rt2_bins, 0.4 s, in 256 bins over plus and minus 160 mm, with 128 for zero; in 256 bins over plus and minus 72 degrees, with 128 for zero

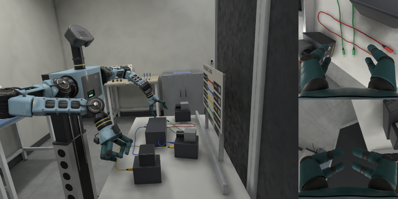R 460 -432 1045, 51 -25 -82, 29 95 -11, 16, tips 19 -16 109, 19 16 109, -19 16 109, -19 -16 109. L 428 343 962, 41 13 -90, -77 -48 -42, 91, tips 19 53 132, 19 -54 131, -19 -54 132, -19 54 132. Base. Camera 747 -1011 1434, -27 93 -26, 96 26 -8

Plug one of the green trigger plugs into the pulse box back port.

0 128 128 128 128 128 128 219 128 128 128 128 128 128 128 128 128 128 128 128 132 139 87 104 159 126 138 128 112 114 128 142 116 128 139 118 128 115 116 128 128 128
